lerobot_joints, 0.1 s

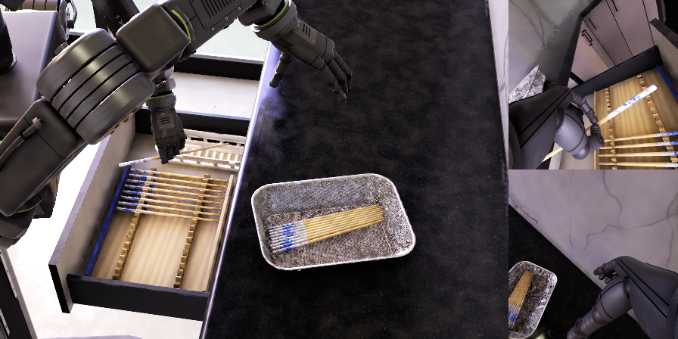R joints 147 16 -121 96 -73 71 -102, 508 -34 659, -1 0 -100, 98 -17 -1, 81, tips 13 -10 103, 18 89 104, 3 90 105, -11 90 102, -24 88 86. L joints -6 89 -47 123 -84 24 116, 257 289 199, -1 4 -100, -24 97 4, 0, tips 15 -31 90, 17 -45 92, 6 -38 53, -9 -35 48, -18 -35 43. Torso joints 788. Base. Camera 371 -892 1362, 5 70 -71, 100 -6 1
{"right_j1.pos": 147.2, "right_j2.pos": 16.3, "right_j3.pos": -120.7, "right_j4.pos": 95.7, "right_j5.pos": -72.7, "right_j6.pos": 70.6, "right_j7.pos": -101.5, "right_grip.pos": 100, "right_thumb_x.pos": 12.5, "right_thumb_y.pos": -10.4, "right_thumb_z.pos": 103.3, "right_index_x.pos": 17.7, "right_index_y.pos": 89.0, "right_index_z.pos": 104.3, "right_middle_x.pos": 3.3, "right_middle_y.pos": 89.6, "right_middle_z.pos": 105.3, "right_ring_x.pos": -10.5, "right_ring_y.pos": 89.9, "right_ring_z.pos": 102.2, "right_little_x.pos": -23.7, "right_little_y.pos": 87.8, "right_little_z.pos": 85.8, "left_j1.pos": -6.1, "left_j2.pos": 88.8, "left_j3.pos": -46.5, "left_j4.pos": 123.0, "left_j5.pos": -84.0, "left_j6.pos": 23.5, "left_j7.pos": 115.7, "left_grip.pos": 0, "left_thumb_x.pos": 14.9, "left_thumb_y.pos": -30.9, "left_thumb_z.pos": 90.4, "left_index_x.pos": 16.6, "left_index_y.pos": -44.7, "left_index_z.pos": 92.3, "left_middle_x.pos": 5.5, "left_middle_y.pos": -37.5, "left_middle_z.pos": 53.2, "left_ring_x.pos": -8.6, "left_ring_y.pos": -35.4, "left_ring_z.pos": 47.6, "left_little_x.pos": -18.2, "left_little_y.pos": -34.7, "left_little_z.pos": 43.4, "t1.pos": 788.0, "forward.pos": 0.0, "left.pos": 0.0, "turn_left.pos": 0.0}

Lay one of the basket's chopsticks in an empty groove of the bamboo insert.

{"right_j1.pos": 147.3, "right_j2.pos": 16.4, "right_j3.pos": -120.7, "right_j4.pos": 95.8, "right_j5.pos": -72.7, "right_j6.pos": 70.6, "right_j7.pos": -101.5, "right_grip.pos": 100, "right_thumb_x.pos": 12.5, "right_thumb_y.pos": -10.3, "right_thumb_z.pos": 103.3, "right_index_x.pos": 17.8, "right_index_y.pos": 89.0, "right_index_z.pos": 104.3, "right_middle_x.pos": 3.3, "right_middle_y.pos": 89.6, "right_middle_z.pos": 105.3, "right_ring_x.pos": -10.6, "right_ring_y.pos": 89.9, "right_ring_z.pos": 102.2, "right_little_x.pos": -23.7, "right_little_y.pos": 87.8, "right_little_z.pos": 85.8, "left_j1.pos": -9.3, "left_j2.pos": 86.6, "left_j3.pos": -49.1, "left_j4.pos": 117.3, "left_j5.pos": -77.7, "left_j6.pos": 20.5, "left_j7.pos": 103.2, "left_grip.pos": 0, "left_thumb_x.pos": 15.7, "left_thumb_y.pos": -35.8, "left_thumb_z.pos": 87.4, "left_index_x.pos": 17.0, "left_index_y.pos": -40.0, "left_index_z.pos": 89.7, "left_middle_x.pos": 5.5, "left_middle_y.pos": -37.6, "left_middle_z.pos": 53.3, "left_ring_x.pos": -8.7, "left_ring_y.pos": -35.6, "left_ring_z.pos": 47.4, "left_little_x.pos": -17.7, "left_little_y.pos": -34.0, "left_little_z.pos": 43.9, "t1.pos": 788.0, "forward.pos": 0.0, "left.pos": 0.0, "turn_left.pos": 0.0}
